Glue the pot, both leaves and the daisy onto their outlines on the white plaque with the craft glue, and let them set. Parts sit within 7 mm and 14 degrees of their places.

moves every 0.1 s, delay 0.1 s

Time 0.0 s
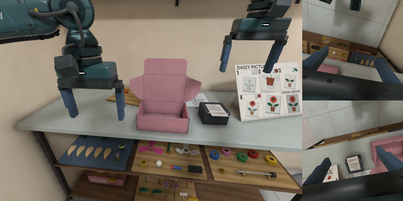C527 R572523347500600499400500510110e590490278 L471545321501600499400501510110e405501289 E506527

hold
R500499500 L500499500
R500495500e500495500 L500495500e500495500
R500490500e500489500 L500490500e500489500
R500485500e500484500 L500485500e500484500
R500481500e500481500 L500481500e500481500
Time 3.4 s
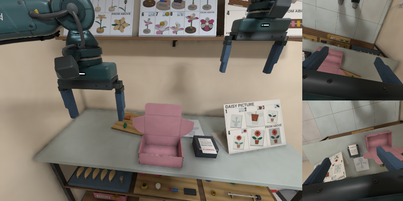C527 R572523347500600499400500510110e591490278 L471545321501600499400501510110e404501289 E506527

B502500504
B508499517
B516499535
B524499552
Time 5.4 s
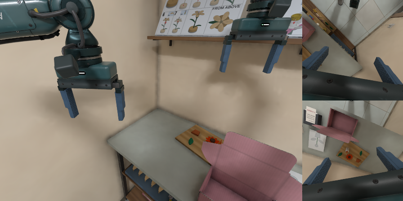C527 R572523347500600499400501510110e590490278 L471545321501600499400501510110e404501288 E506527

B504497512
B508493522
B515488541
B521484556
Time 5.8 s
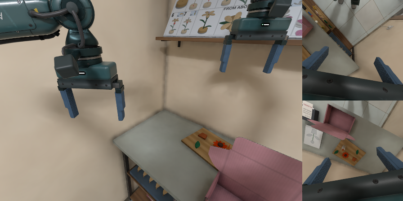C526 R572523347500600500400500510110e590490279 L471545321501600500400501510110e404501290 E506527

B524483564
B525482564
B522484558
B517487546
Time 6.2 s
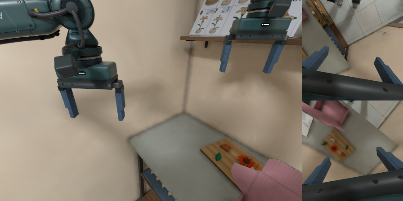C527 R572523347500600499400501510110e590490278 L471545321501600499400501510110e404501289 E506527

B511492529
B505496513
B503495513
B507490528
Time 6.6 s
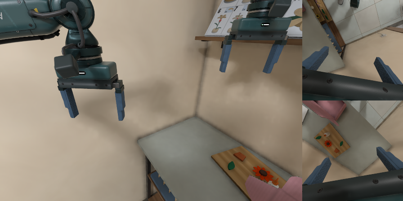C527 R572523347500600499400501510110e590490278 L471545321501600499400501510110e405501289 E506527

B512483547
B517478559
B518476564
B518477564
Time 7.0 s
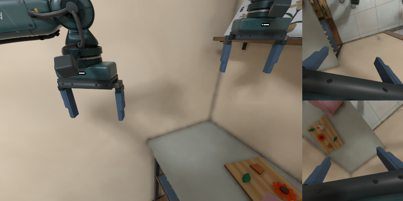C527 R572523347500600499400500510110e590490278 L471545321501600499400501510110e404501289 E506527

B516480557
B512484543
B507491525
hold
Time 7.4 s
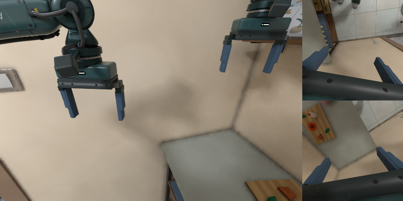C527 R572523347500600499400501510110e590490278 L471545321501600499400501510110e404501288 E506527

hold
hold
hold
hold
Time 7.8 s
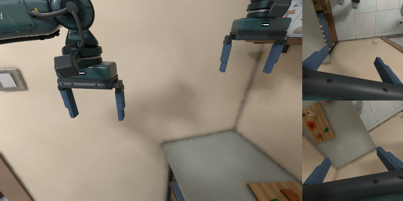C527 R572523347500600499400501510110e590490278 L471545321501600499400501510110e405501289 E506527

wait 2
E499500
E487504
E462511
E429521
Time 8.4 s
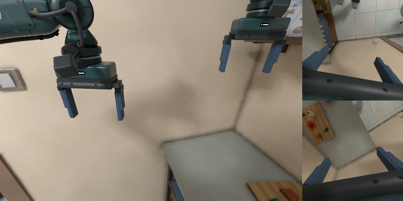C527 R569523349500600499400500507110e589490280 L469545320501600499400501507110e403501286 E504527

E396531
E369539
E352544
E346545
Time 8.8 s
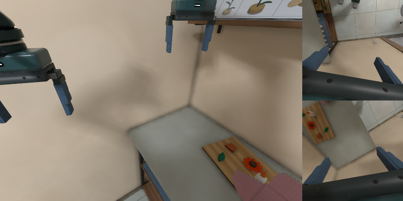C534 R512520366501600499407500464110e560487312 L434542297501600500407501464110e389499239 E479535

E352543
E369538
E396530
E432520
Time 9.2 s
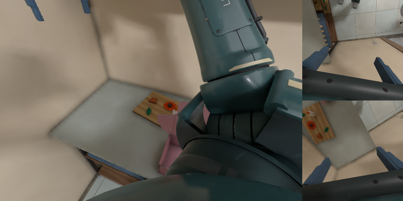C545 R433517348501600500444500417110e503484331 L408539246501600500444501417110e405495173 E444545

hold
hold
hold
hold
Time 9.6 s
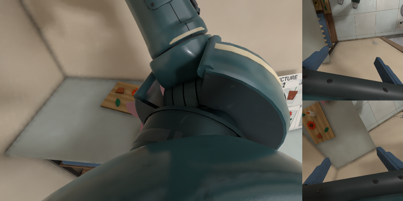C548 R414516334501600500459500409110e485483330 L407538230501600500459501409110e417494157 E434548

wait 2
R500501501500501500460
R503507503500505498460
R506515506499511496460
R510524511499518495466e503511516
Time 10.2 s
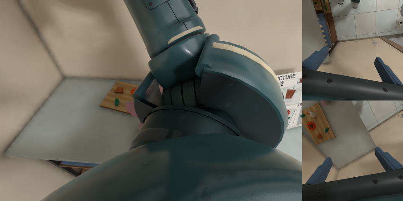C548 R415518335503600500455501411093e486484331 L407538230501600500460501409110e417494157 E434548

R512531514500523493500e504512517
R514536516501527491500
R515537516502529491500
R516538517502530491500e502516516
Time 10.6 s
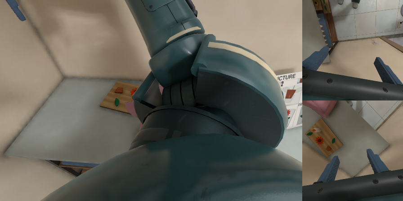C548 R420531340513599498428508431064e487489338 L407538230501600500460501409110e417494157 E434548

R516538518503530490500e501517515
R515539518504529490500e499519515
R515538517506529490500e499519514
R515538517507529489500e498520512
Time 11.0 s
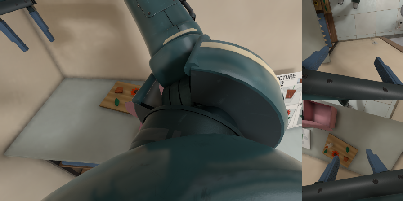C548 R427547348525597495408523469064e487496344 L407538230501600500460501409110e417495157 E434548

R515537516507528489500e497520511
R514535516507525490500e497520510
R513531514507522492500e498518509
R510524511506518493500e499516507
